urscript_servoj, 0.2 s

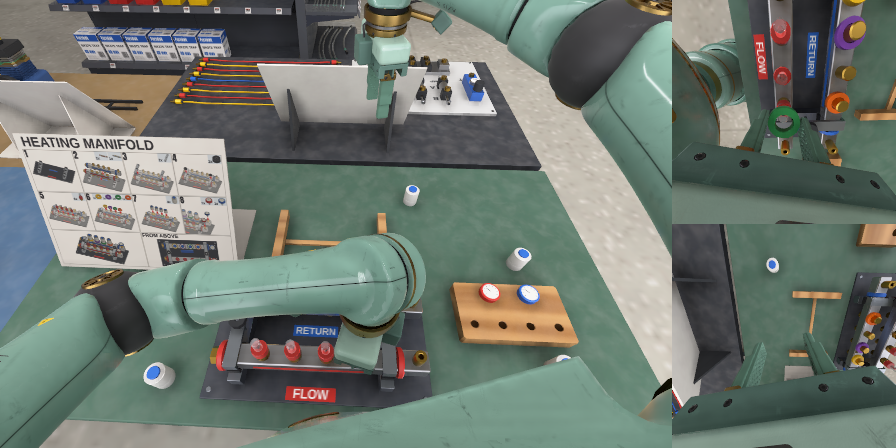R joints 96 22 -87 53 128 -117 -19, 601 -211 320, 1 -1 -100, -100 2 -1, 53. L joints 56 -4 -85 110 110 -139 39, 231 -83 164, 0 1 -100, 86 -51 0, 41. Torso joints 451. Base. Camera 106 -17 631, 59 -14 -79, -23 -97 0
servoj([1.6776, 0.3855, -1.5142, 0.9222, 2.2386, -2.0388, -0.3358]) # right
rq_move(133) # right
servoj([0.9768, -0.0720, -1.4815, 1.9128, 1.9172, -2.4249, 0.6857]) # left
rq_move(161) # left
set_torso([0.451])
set_base([0.000, 0.000, 0.0000])

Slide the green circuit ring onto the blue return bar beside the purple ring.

servoj([1.6762, 0.3822, -1.5140, 0.9162, 2.2373, -2.0382, -0.3389]) # right
servoj([1.0420, -0.0589, -1.4463, 1.9033, 1.9823, -2.4203, 0.7085]) # left
rq_move(184) # left
set_base([0.000, 0.000, 0.0006])
